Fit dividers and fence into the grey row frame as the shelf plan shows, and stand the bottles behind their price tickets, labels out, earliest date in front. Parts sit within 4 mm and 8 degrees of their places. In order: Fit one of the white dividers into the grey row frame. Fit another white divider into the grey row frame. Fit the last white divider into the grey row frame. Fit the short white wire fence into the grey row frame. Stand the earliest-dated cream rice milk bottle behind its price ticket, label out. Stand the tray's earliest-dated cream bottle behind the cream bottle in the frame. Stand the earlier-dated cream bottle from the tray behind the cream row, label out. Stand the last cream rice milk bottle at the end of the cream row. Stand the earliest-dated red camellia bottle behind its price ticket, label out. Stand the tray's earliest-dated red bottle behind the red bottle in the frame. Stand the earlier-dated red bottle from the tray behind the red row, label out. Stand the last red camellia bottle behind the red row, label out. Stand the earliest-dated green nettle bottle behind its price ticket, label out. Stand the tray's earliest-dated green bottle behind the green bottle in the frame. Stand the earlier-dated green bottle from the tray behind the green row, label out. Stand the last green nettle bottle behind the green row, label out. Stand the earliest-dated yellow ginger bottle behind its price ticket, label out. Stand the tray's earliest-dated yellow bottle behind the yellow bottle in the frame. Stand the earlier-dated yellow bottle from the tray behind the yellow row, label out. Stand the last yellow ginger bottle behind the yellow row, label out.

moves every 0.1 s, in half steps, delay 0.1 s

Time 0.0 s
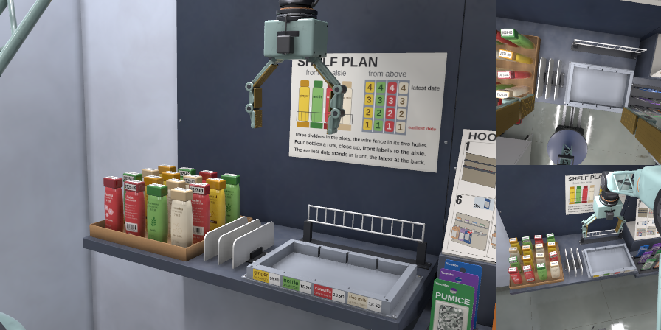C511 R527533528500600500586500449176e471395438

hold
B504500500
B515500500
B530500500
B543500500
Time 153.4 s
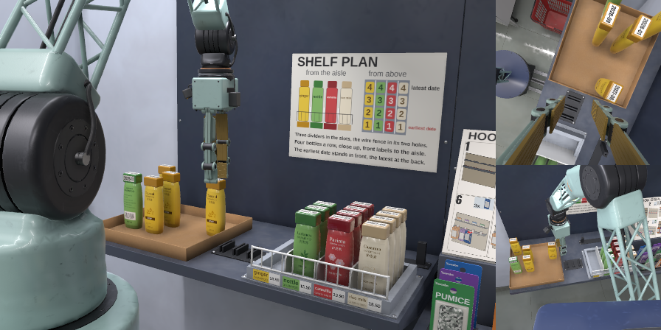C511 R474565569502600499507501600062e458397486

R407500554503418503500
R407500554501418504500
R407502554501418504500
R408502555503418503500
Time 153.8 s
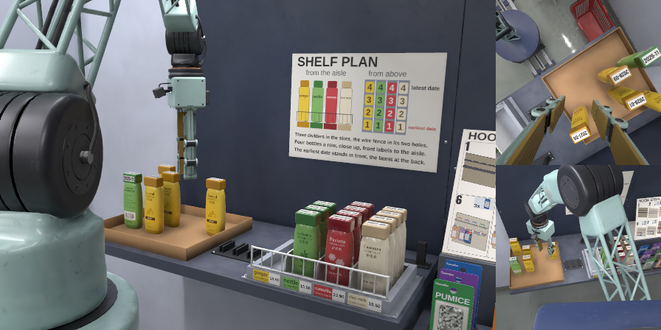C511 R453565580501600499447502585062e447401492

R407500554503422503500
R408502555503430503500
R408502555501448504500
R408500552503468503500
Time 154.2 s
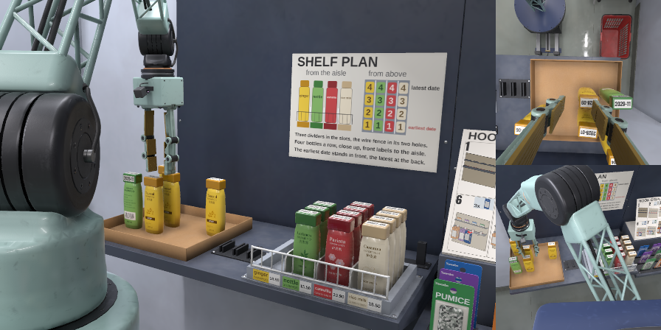C511 R435564591501600499416502554062e436407499

R414502550503486503500
R425500544
R449500532
R468500521
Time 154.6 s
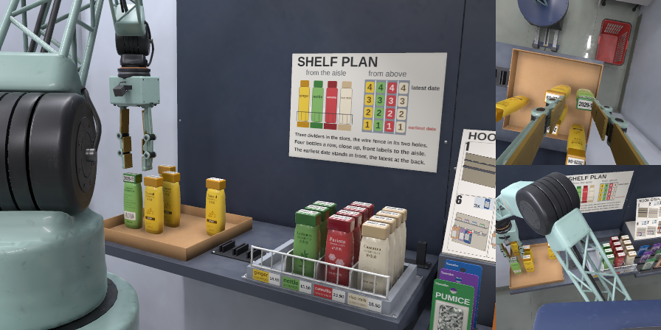C511 R419565600501600499412501548062e427412504

R486500509
hold
R502500499501500502500
hold
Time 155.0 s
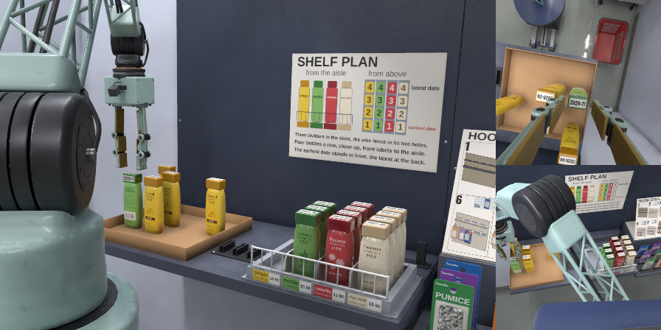C511 R417565601500600500412500548062e427413505

R500504500
R503516500
R503530500
R502538499
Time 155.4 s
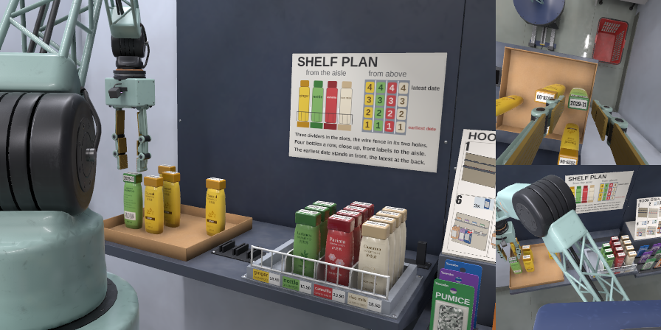C511 R418568601500600500412500548062e427414506

R500538500500500500497
R500524500
R500512500
hold
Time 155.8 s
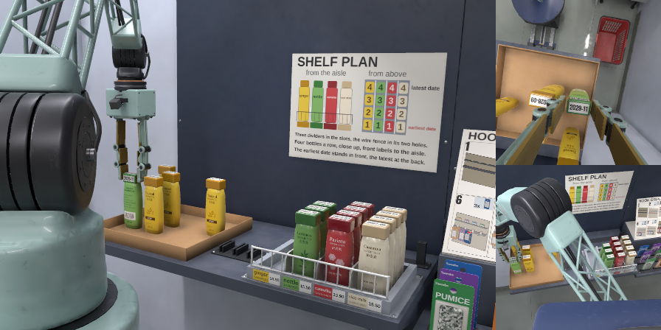C511 R418574601500600500412500548059e427417508

hold
hold
R500500500500500500486
hold
hold
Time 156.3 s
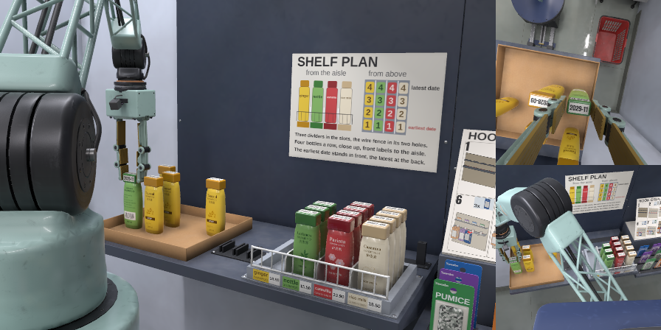C511 R418574601500600500412500548049e427417508

R500500500500500500493
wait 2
R500486500
R500466500
R500434500
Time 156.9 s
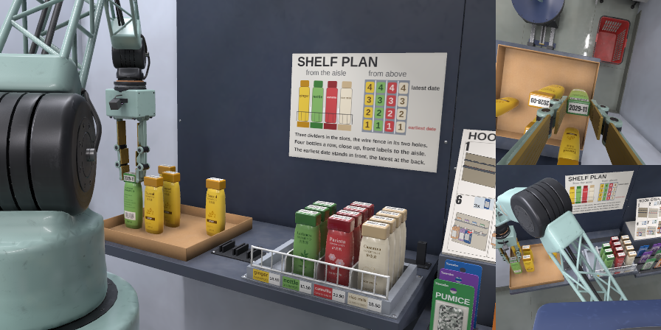C511 R418571601500600500412500548049e427415507

R500408500
R500394500
R500392500
R500392500
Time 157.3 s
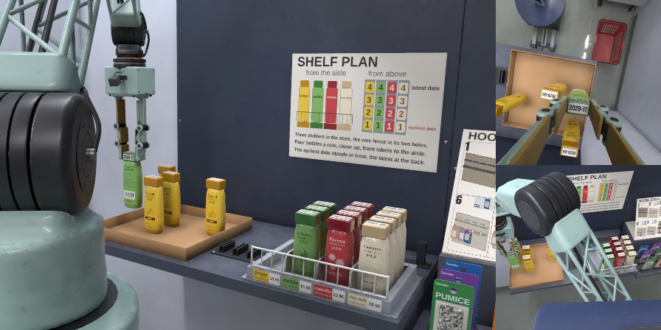C511 R418552601500600500412500548049e428406498

R502392499
R510396497500502500500
R524406491500506500500
R549434478500520500500
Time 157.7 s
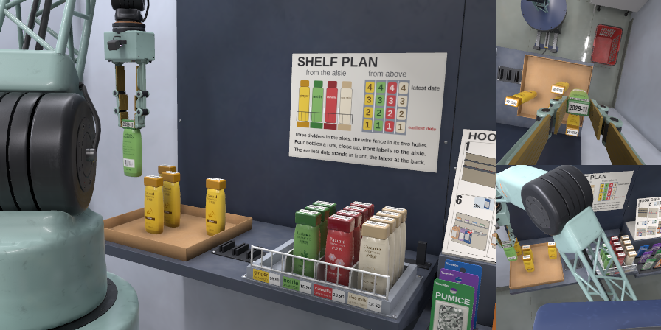C511 R420527600500600500413500550049e429399490

R574462467498536501500
R592484461498558501500
R598494455497574500500
R597498454499582498500
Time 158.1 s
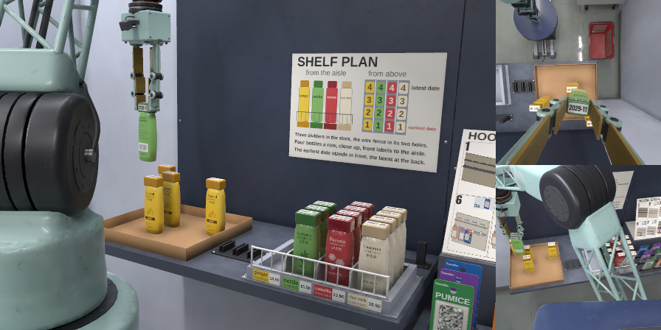C511 R436522593499600501435499576049e439393482

R598500455497584497500
R598498455497586497500
R597500457497586497500
R597498457497584497500
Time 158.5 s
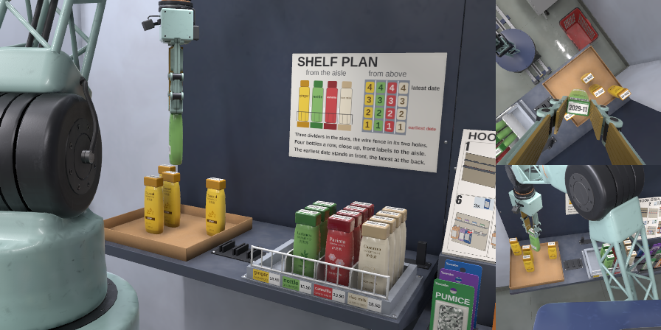C511 R460522582499600501502499600049e448388475

R597498457497584497500
R597502457497584497500
R597504457499586498500
R595510455499586498500
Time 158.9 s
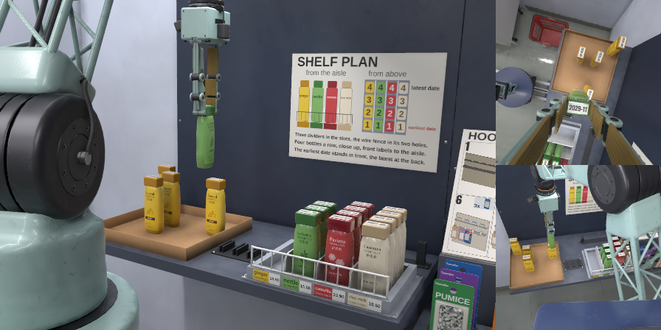C511 R478522573499600501556500583049e457385469

R595518455497584497500
R592528458497584497500
R592532461497584497500
R591534459499584498500
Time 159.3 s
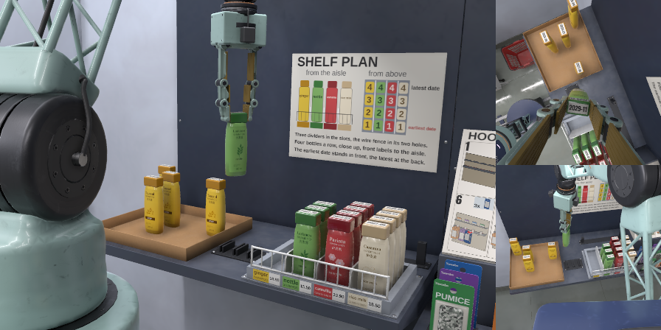C511 R499527564499600501595501532049e467385466

R591536459499584498500
R591536459497582497500
R591538459497574497500
R592538458497556497500
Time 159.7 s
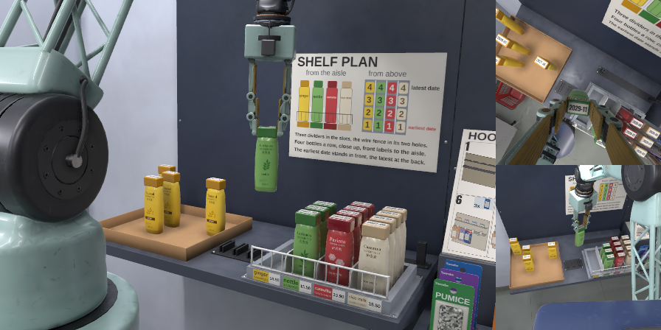C511 R521536554499600500593501463049e477388465

R592538458500536497500
R592538461500516497500
R591538459
R585536461
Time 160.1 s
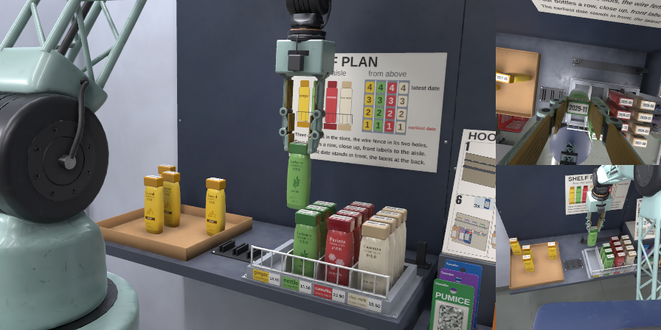C511 R541545544498600501586502448049e489391464

R574530465
R553520477
R533514486
R513506494
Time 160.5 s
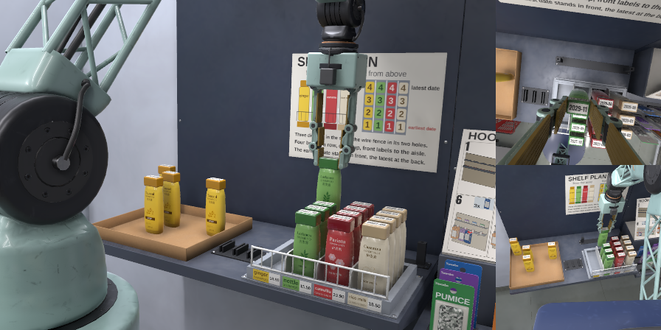C511 R554550539499600500586501448049e497394464

hold
R498498501499500498500
hold
hold
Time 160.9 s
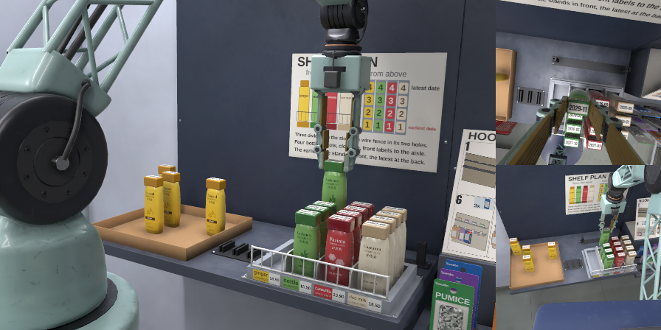C511 R554550538500600500586500448049e497394464

R497516500
R495540497
R494566492
R494580489
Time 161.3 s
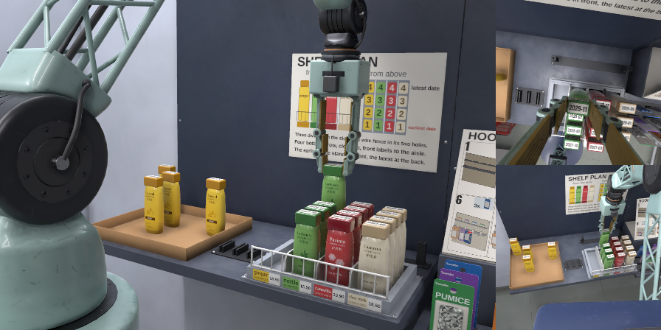C511 R553557538500600500586500448049e499397467

R495574491
R496558495
R497538497
R499524498500500500510
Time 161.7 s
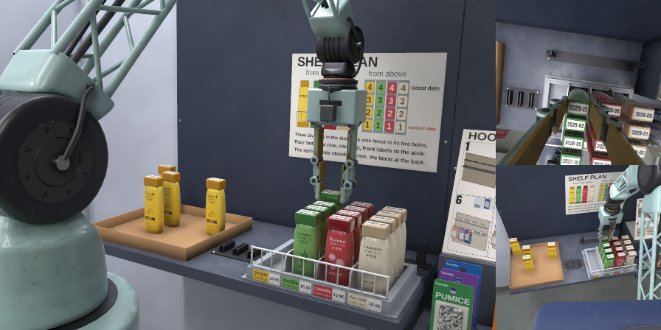C511 R552572536500600500586500448049e503402472

R500510500500500500506
hold
hold
hold
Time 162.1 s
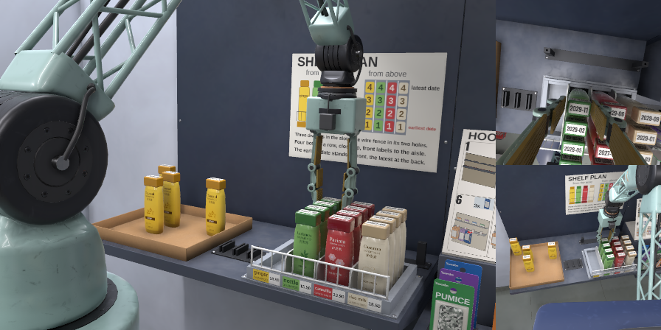C511 R552574537500600500586500448059e503403473

hold
hold
hold
hold
R500482500
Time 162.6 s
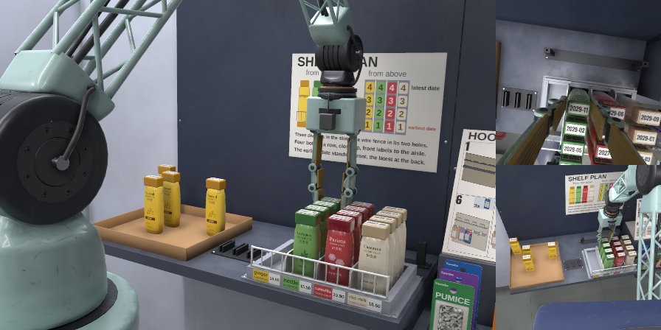C511 R553574536500600500586500448055e503403473

R496466501
R480458511
R460464527
R436474545500502500500
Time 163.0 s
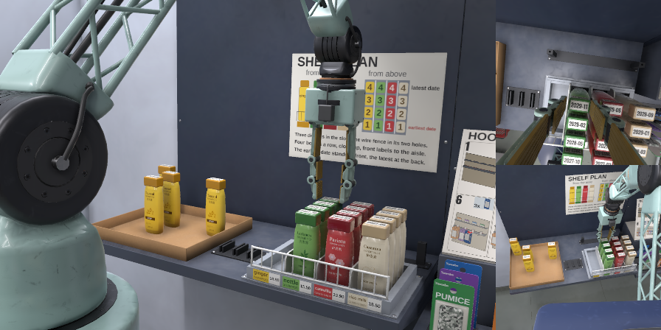C511 R548566539500600500586500448055e498399471

R419488556500502500507
R412498560500502500500
R412500560
R412500560500504503500
